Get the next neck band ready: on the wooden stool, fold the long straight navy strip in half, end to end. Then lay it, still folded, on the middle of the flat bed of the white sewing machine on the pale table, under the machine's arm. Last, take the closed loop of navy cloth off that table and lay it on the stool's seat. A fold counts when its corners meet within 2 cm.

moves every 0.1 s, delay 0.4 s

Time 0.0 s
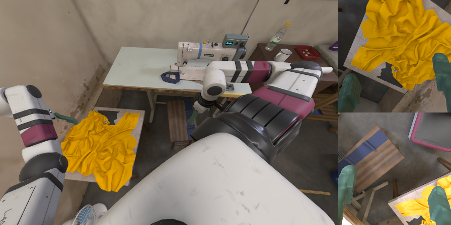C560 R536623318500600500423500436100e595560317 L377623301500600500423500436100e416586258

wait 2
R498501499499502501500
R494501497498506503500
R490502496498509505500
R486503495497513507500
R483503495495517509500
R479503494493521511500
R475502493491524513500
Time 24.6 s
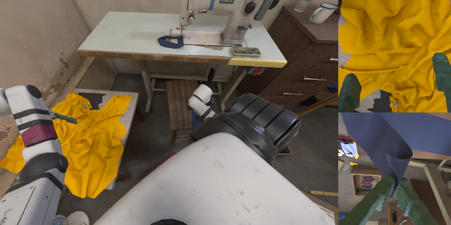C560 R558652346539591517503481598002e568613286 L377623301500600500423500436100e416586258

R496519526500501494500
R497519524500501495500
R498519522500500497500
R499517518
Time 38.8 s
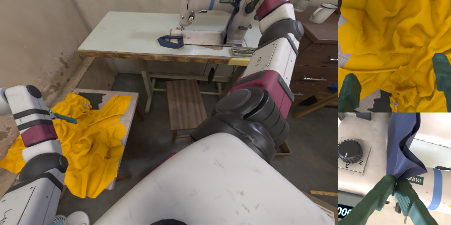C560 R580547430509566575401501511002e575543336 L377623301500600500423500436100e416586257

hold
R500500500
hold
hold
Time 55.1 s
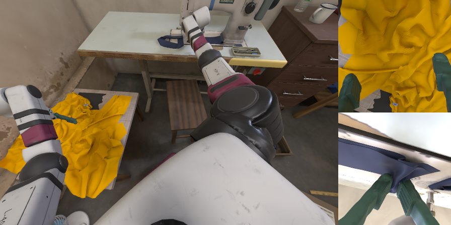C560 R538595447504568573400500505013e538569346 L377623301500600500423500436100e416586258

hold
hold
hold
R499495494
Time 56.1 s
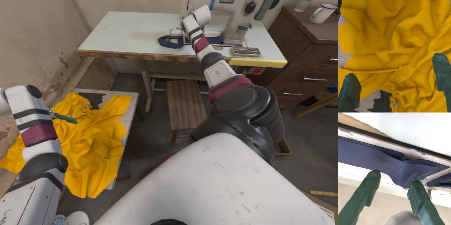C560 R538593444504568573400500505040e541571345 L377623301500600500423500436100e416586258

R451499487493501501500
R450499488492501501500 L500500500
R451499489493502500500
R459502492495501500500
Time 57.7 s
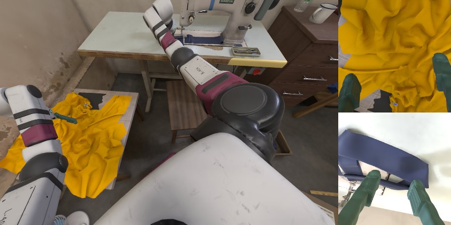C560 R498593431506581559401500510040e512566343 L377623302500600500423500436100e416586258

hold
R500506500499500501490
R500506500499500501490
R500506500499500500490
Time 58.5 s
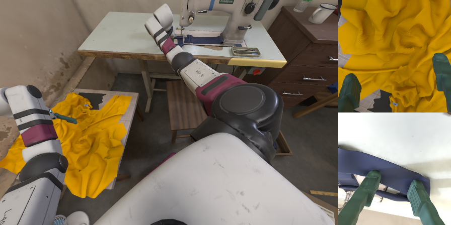C560 R498598432506580560400500510040e513569343 L377623302500600500423500436100e416586258

R500506500499500500490
R500506500499500501490
R500505500499500501490
R500505500499500500492
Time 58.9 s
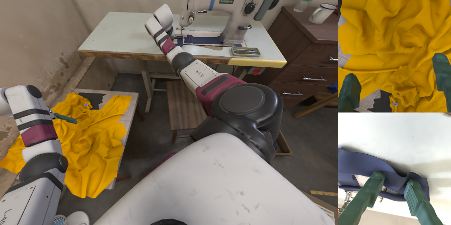C560 R498598432506580560400500510030e513569343 L377623302500600500423500436100e416586258

R500505501499500500495
hold
R500504500
hold
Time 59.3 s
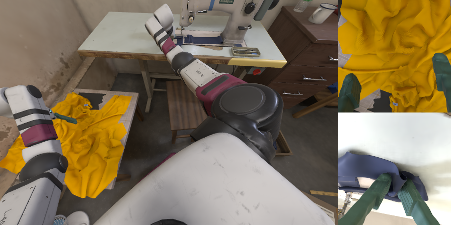C560 R498598432506580559400500510010e513569343 L377623302500600500423500436100e416586258

hold
hold
hold
hold
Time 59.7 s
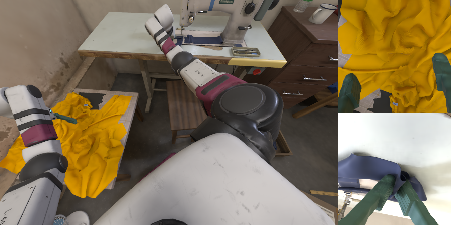C560 R498598432506581559400500510002e513569343 L377623302500600500423500436100e416586258

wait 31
R499498498
R499486493
R499475490
R500471488
R500477491
R500490496
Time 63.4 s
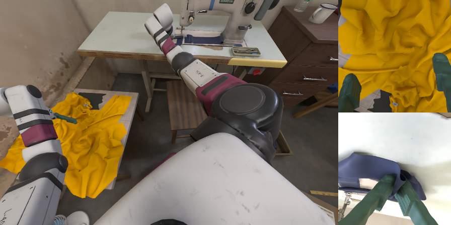C560 R498597431506581558400500510002e513569342 L377623301500600500423500436100e416586258

hold
R500500500
hold
hold
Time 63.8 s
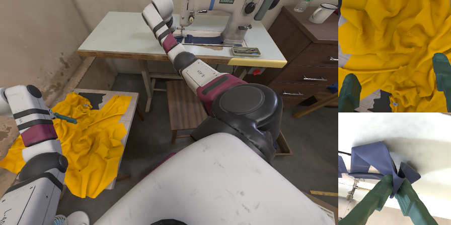C560 R498587427506581559400500510002e515569343 L377623301500600500423500436100e416586258

hold
R499494490502496501500
R497487478504492501500
R497480469506489500500
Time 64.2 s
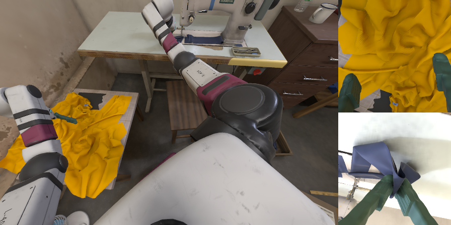C560 R498587426506581559400500510002e515569343 L377623301500600500423500436100e416586258

R495475464506487499500
R495475461507486499500
R497479461507486500500
R507491464507486500500
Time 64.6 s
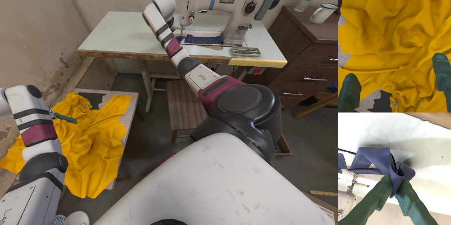C560 R497583420500578562400499502002e519574342 L377623301500600500423500436100e416586258

R518504468506488499500
R527520478503492499500
R532533489
R533540495499500499500
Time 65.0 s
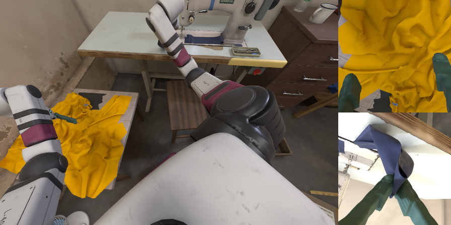C560 R495573403487570570402500481002e527583339 L377623301500600500423500436100e416586258

R531542495499502499500
R527543492498502500500
R524543490497502500500
R520542487497502500500
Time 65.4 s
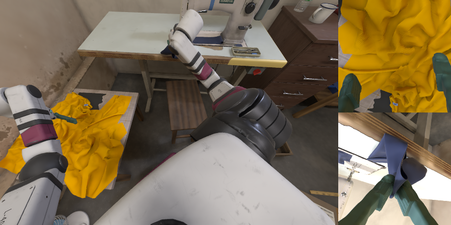C560 R507583395481567572404503472002e550590333 L377623301500600500423500436100e416586258

R517542484498502500500
R515541482498502500500
R513540481497502500500
R512540481497502500500
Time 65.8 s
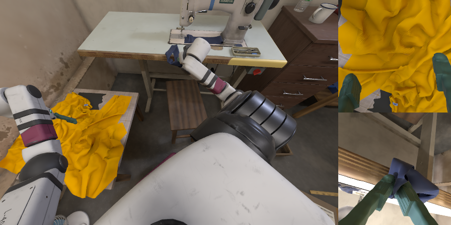C560 R519603392484569570403503475002e568595321 L377623301500600500423500436100e416586258

R512540481497502500500
R512540481497502499500
R513539481497503500500
R513537481497503500500
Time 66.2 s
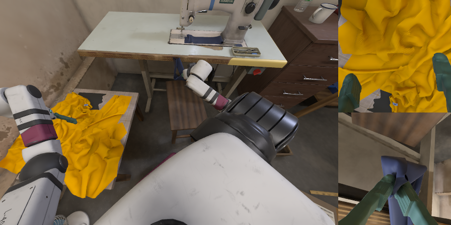C560 R525621384486572568402501478002e572603307 L377623301500600500423500436100e416586258

R512535480497503500500
R511533481497503500500
R512532481498504500500
R512531482498504500500
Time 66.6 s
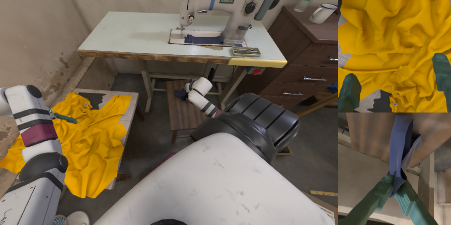C560 R531638375488575565402501482002e571610292 L377623301500600500423500436100e416586258

R511529482497503500500
R511528483497503500500
R511528483498503500500
R510525484498503500500
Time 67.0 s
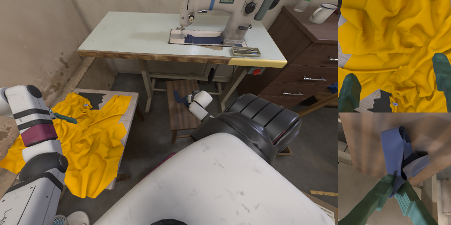C560 R536653367492577563401500487002e570613280 L377623301500600500423500436100e416586258

R508521486498503500500
R506516490498502500500
R505512493
R503506496499501500500
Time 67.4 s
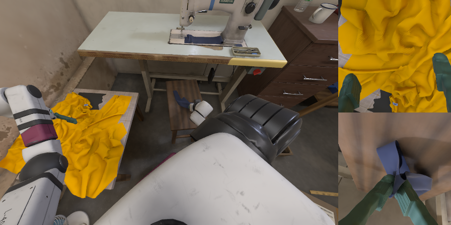C560 R541666359495580560400500491002e568614271 L377623301500600500423500436100e416586258

hold
R499500500
hold
hold
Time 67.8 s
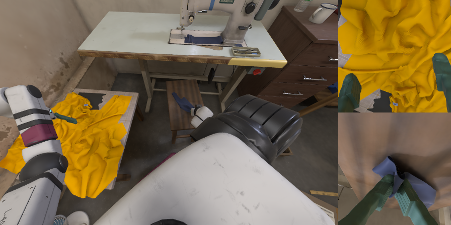C560 R543672355496581559400500494002e567615268 L377623301500600500423500436100e416586258

hold
R500499500501500500540
R500499500501500500540
R500500500500500500540
R500500500500500500540
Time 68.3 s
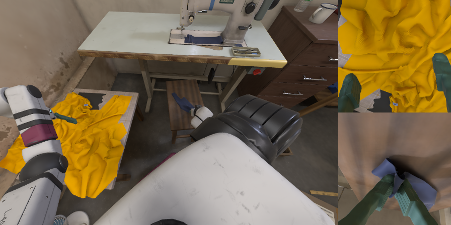C560 R543672355496581558400500494002e567615267 L377623301500600500423500436100e416586258

R500500500500500500540
R500500500500500500538
hold
hold
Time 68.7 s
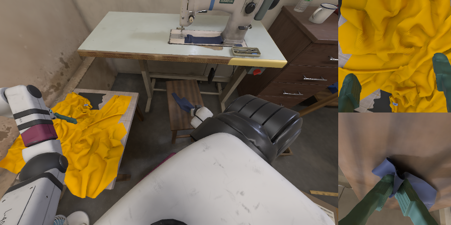C560 R543672355496581559400500494004e567615267 L377623301500600500423500436100e416586258

hold
hold
R500499500500500500505
R500492498
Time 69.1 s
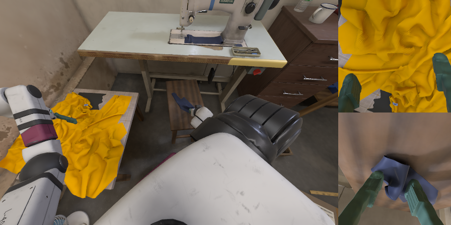C560 R543672355497581559400500494037e567615267 L377623301500600500423500436100e416586258

R500482496500500500509
R500473494
R500467493500500500512
R499465493
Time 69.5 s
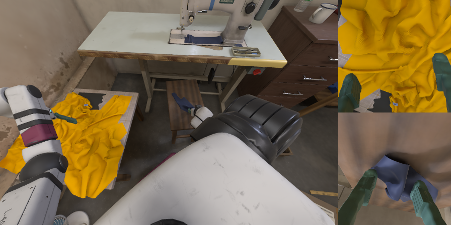C560 R543672355496581559400500494050e567615267 L377623301500600500423500436100e416586258

R499467493500500500507
R500474495
R500483497
R500491499
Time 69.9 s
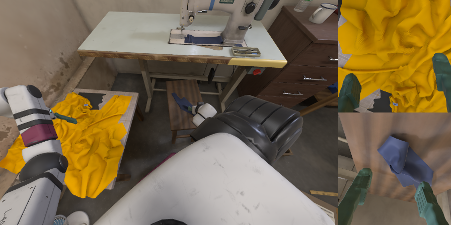C560 R543659352496581559400500494066e570613265 L377623301500600500423500436100e416586258

hold
R500500500
hold
hold
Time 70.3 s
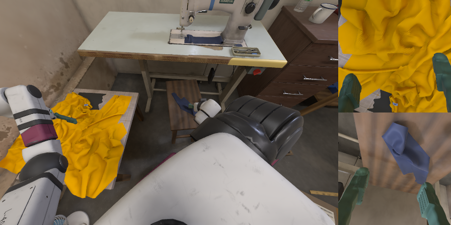C560 R543649350496581559400500494069e574611264 L377623301500600500423500436100e416586258

hold
hold
hold
hold
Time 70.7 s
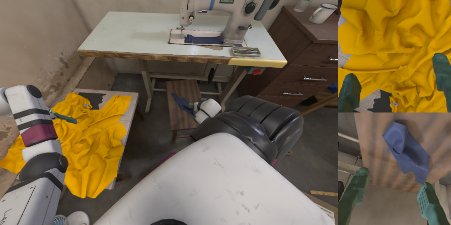C560 R543649350496581559400500494069e574611265 L377623301500600500423500436100e416586258

hold
hold
hold
hold
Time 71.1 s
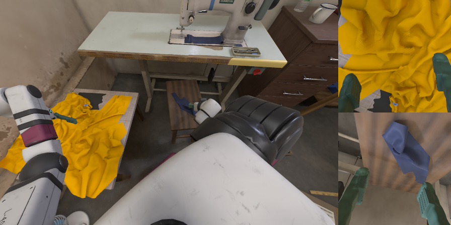C560 R543649350496581559400500494069e574611265 L377623301500600500423500436100e416586258

done
